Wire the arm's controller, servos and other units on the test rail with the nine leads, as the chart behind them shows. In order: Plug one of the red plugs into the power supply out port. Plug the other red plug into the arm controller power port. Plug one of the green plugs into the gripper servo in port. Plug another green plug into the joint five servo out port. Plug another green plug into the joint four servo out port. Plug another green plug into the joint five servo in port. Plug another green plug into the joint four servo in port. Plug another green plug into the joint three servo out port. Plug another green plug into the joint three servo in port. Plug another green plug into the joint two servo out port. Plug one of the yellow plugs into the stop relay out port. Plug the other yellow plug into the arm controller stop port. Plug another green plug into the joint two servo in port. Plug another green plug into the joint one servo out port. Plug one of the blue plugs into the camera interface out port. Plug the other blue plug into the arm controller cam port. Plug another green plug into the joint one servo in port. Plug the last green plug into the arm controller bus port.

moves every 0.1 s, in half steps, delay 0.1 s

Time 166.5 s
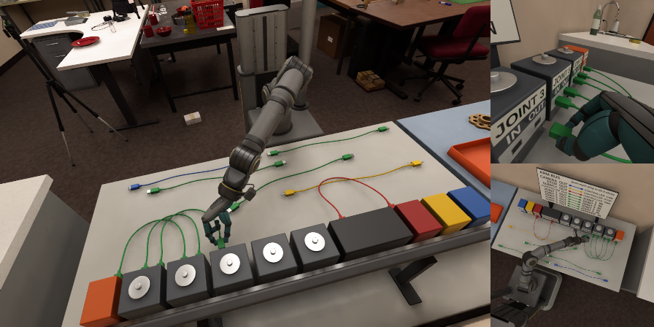C546 R470639316513582444402501478005t513527604i514552605m506538553e528581415

Ri500496499m500499501
Rm500499502
Rt500504499m500499503
hold
R499500497503498502500
R500498496507496507500
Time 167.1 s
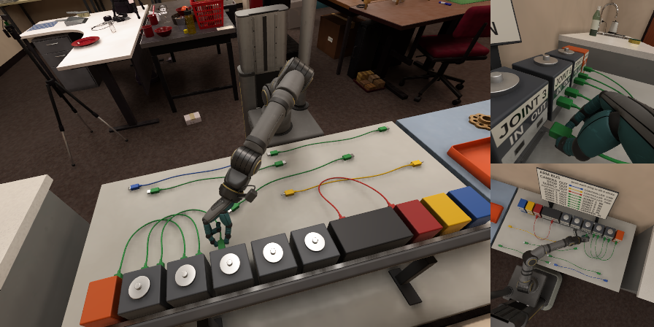C546 R470639315512581443402500479006t514526604i513552605m506537555e528582415

R500498493509496508500
R501498491
R502500489
R502500489
R501500491
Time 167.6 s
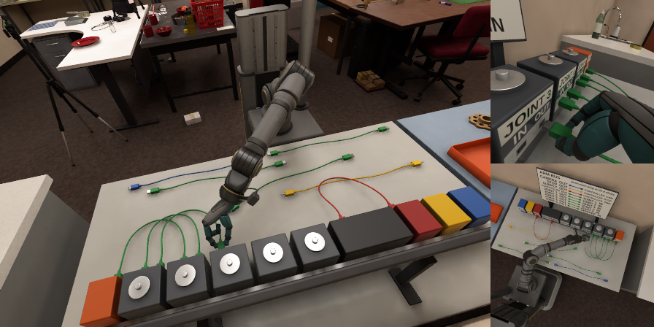C546 R471639314510584447403497477006t514526604i513552605m506537556e529584413

R501498491
hold
hold
R502500497
hold
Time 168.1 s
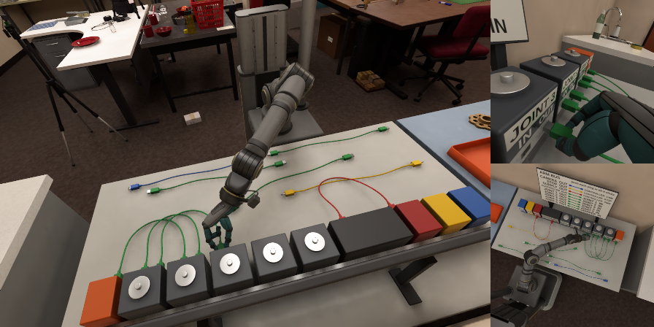C546 R471639313510584447403497477006t513526604i513552605m506537556e529585412

hold
Rt501505499i501494498
Rt502508498i502490497
Rt502517494i503482493
Rt504527488i506473487m500500499
